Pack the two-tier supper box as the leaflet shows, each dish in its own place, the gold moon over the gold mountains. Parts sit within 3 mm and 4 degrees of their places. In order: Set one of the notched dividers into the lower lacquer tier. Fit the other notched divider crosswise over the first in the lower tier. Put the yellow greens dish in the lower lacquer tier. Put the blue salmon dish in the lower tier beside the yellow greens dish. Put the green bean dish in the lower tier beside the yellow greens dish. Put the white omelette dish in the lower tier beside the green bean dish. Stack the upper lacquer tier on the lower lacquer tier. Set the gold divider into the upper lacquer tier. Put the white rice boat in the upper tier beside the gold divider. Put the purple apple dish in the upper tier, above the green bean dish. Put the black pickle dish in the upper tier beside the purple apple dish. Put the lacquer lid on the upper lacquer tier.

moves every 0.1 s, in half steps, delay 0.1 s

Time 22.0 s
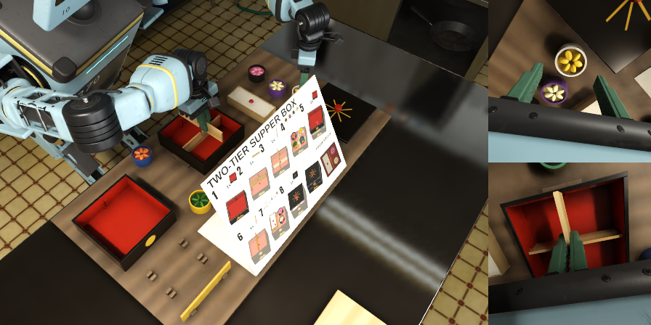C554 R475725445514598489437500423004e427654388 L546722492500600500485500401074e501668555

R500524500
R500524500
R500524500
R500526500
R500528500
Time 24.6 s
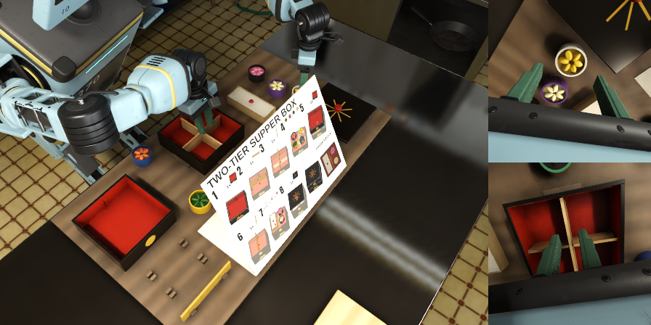C554 R475722443514599491441501419026e425653386 L546722492500600500485500401074e501668555

R497498456502466504540
R498502454502464504540
R498504452502464504528
R496506452502464506500
R496504452502464506500
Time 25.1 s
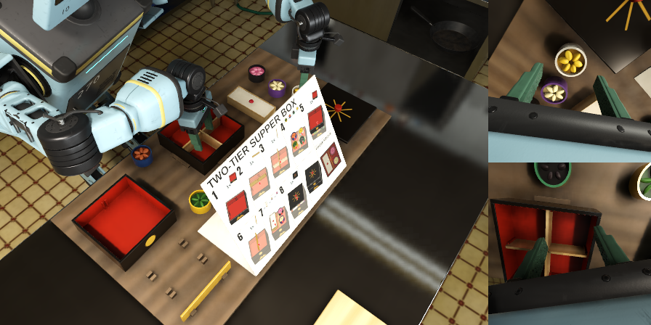C554 R474720430513599496469500405074e417655375 L546722492500600500485500401074e501668555

R498504452502464504500
R498504452502466504500
R496504452500466504500
R496504450500464504500
R496504450500464506500
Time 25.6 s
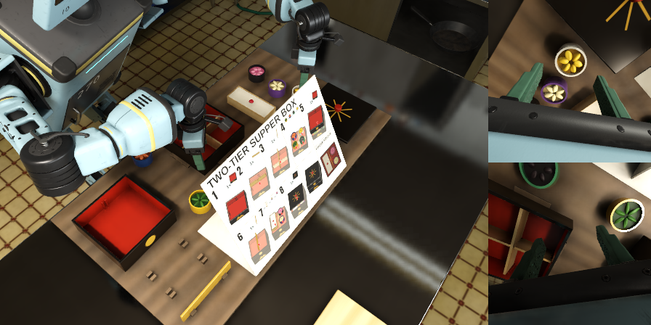C554 R473721417508600501503501400074e410660367 L546722492500600500485500401074e501668555

R498504452498464506500e483502487
R498504452498464504500
R498504452498464504500
R496504450498464504500
R498504454498466504500
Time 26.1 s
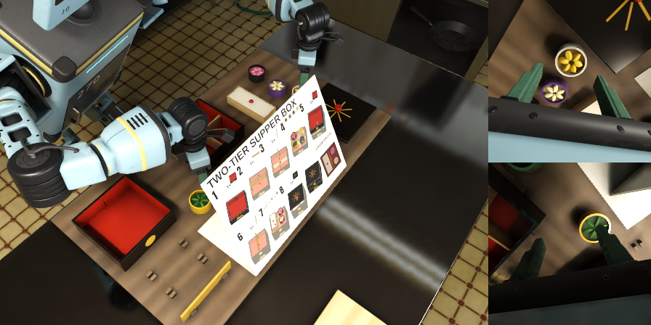C554 R472723403503600502537500407074e405662362 L546722492500600500485500401074e501668555

R497504460498472504500
R498502472498480502500
R499500482498488502500
R499500490
R500502498500498500500
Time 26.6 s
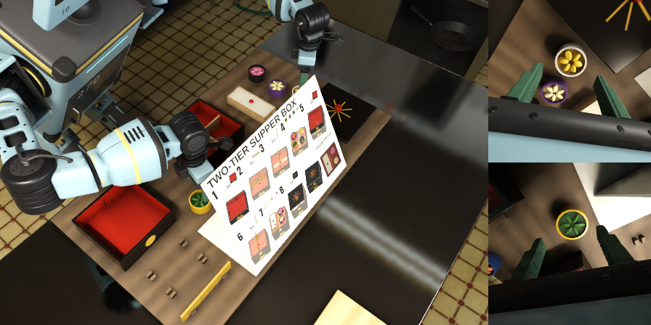C554 R471723394500600500557500418074e402663360 L546722492500600500485500401074e501668555

hold
R500500500
R500500500
R500510500
R500524498
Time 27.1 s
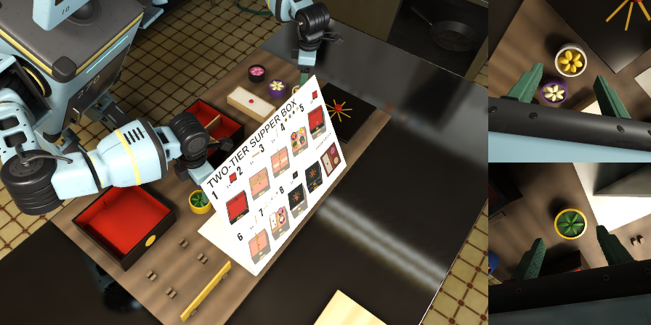C554 R471724393500600500558500419074e402664360 L546722492500600500485500401074e501668555

R498540498
R498548498
R500548498
R500540498
R500528500
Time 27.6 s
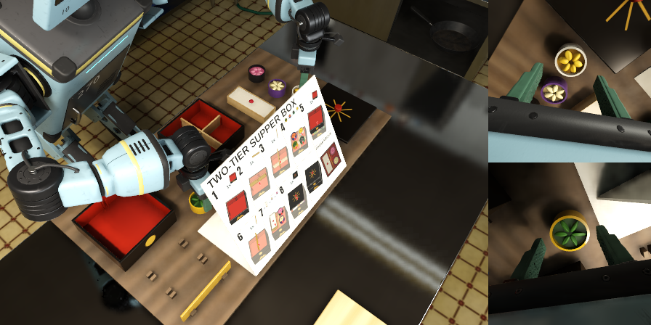C554 R471735393500600500558500418074e403669359 L546722492500600500485500401074e501668555

R500516500
hold
hold
R500500500500500500460
R500500500500500500460
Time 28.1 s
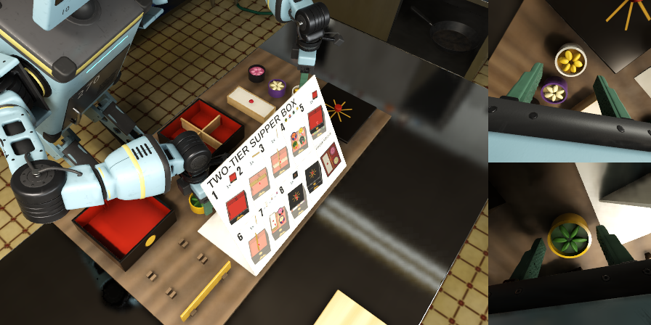C554 R471738393500600500558500418074e403671359 L546722492500600500485500401074e501668555

R500500500500500500460
R500500500500500500460
R500498500500500500490
R500490500500500500490e502488502
R500480502500500500490
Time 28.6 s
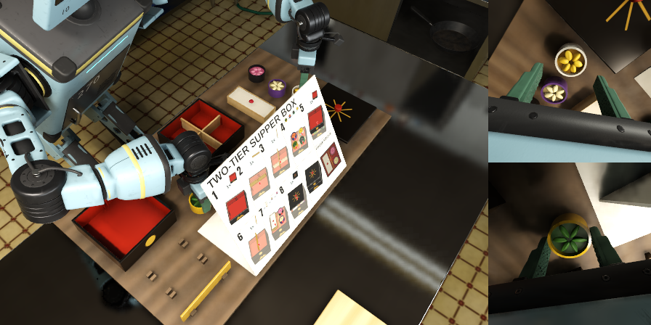C554 R471738393500600500558500418057e403671359 L546722492500600500485500401074e501668555

R500460504
R502440506500498500500
R500436522500490500500
R499442540500482500500
R497456560500476500500
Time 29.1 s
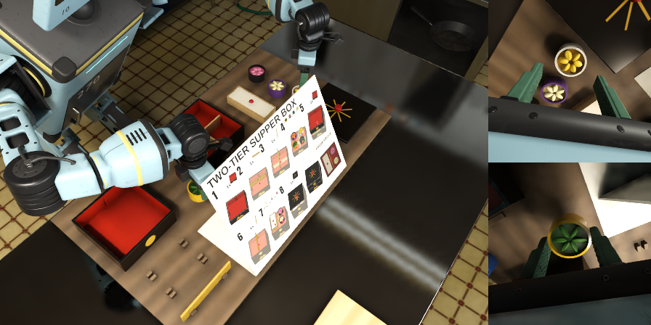C554 R471725396500600500562500422057e403665360 L546722492500600500485500401074e501668555

R496472574500470500500
R496482582500466500500e532480529
R497482584500464502500
R497484584500464500500
R497488584500464500500
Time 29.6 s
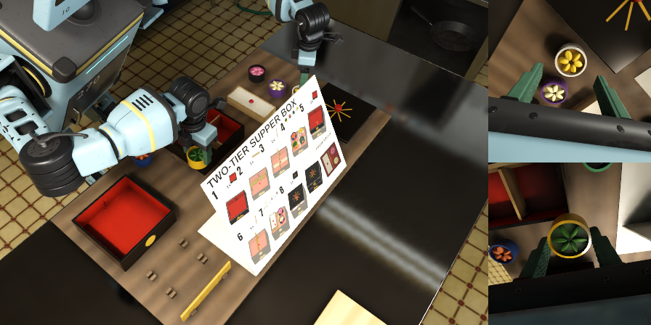C554 R470718417500600500583500444057e411659367 L546722492500600500485500401074e501668555

R495494584502464500500
R495500584502464500500
R497506586500464500500
R497510586500464500500
R497512584500466500500
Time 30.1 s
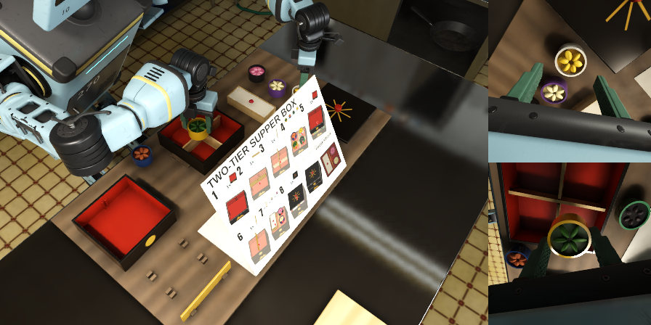C554 R469717441500600500597500476057e422659379 L546722492500600500485500401074e501668555

R498512582500466500500e536498555
R496510578500468500500
R497508568502472500500
R498506548502480500500
R500504528500488500500
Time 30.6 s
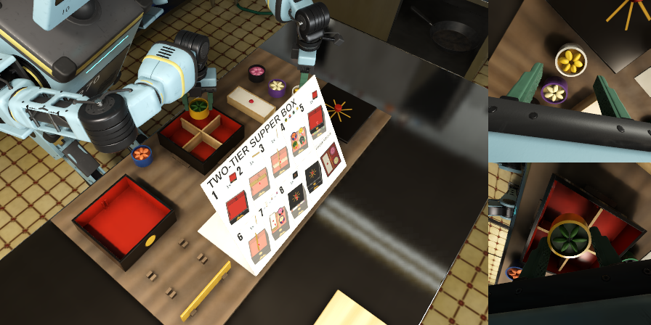C554 R469720462500600500600500505057e431660393 L546722493500600500485500401074e501668555

R499502514500494500500
hold
R500500500
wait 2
R500508498
R500518498
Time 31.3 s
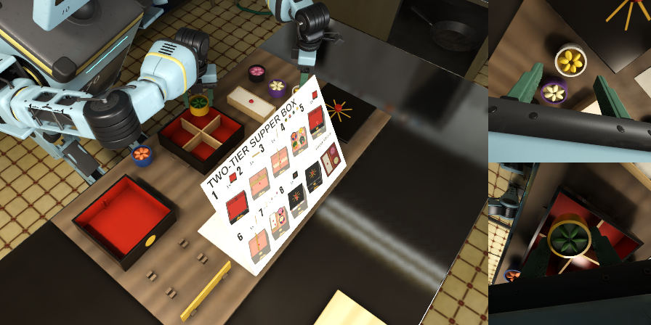C554 R469721464500600500600500509057e433661396 L546722492500600500484500401074e501668555

R500534498
R500546498
R498552500
R498548500500498498500
R500534500
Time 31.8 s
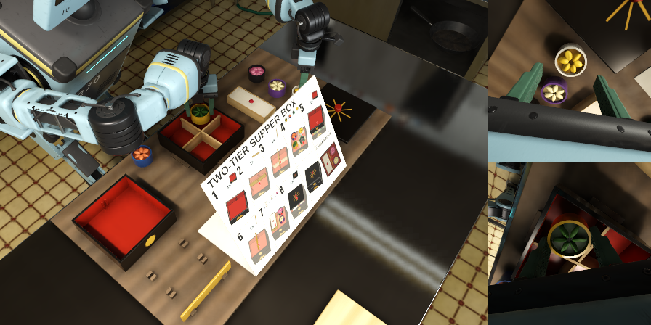C554 R469731464500600500600500509057e434666396 L546722492500600500485500401074e501668555

R500516500500500500500
R500508500
hold
R500502500
hold
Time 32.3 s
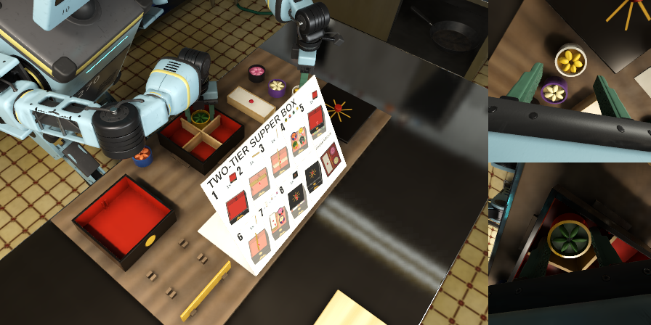C554 R469736464500600500600500509057e434669396 L546722492500600500485500401074e501668555

hold
hold
R500500500500500500510
R500500500500500500505
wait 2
R500494500
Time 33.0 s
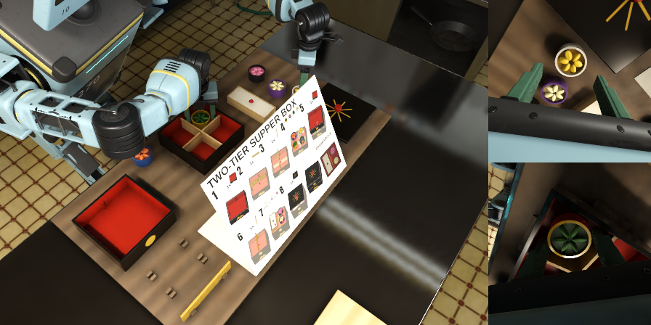C554 R469736464500600500600500509062e434669396 L546722492500600500485500401074e501668555

R500486500
R498470500
R498448498
R493436491
R477440482
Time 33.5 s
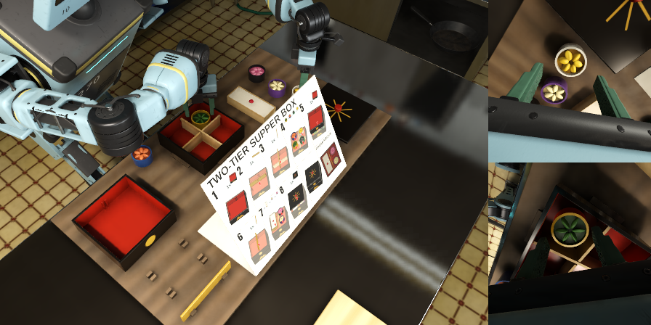C554 R468728463500600500600500509062e434666396 L546722492500600500485500401074e501668555

R458454467e473466462
R440478453e462478443
R424496442500500502512e453490430 Le502492498
R419504435
R417508433
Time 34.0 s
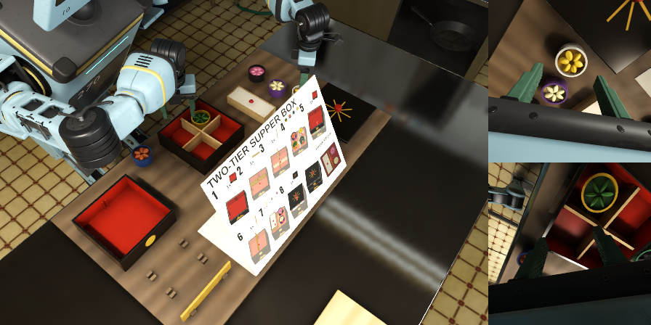C554 R453720452501600500600499510073e425659383 L546722492500600500484500401074e500668555

R415512435
R419510437
R426508442502500502500e428502440
R441506455
R460504471
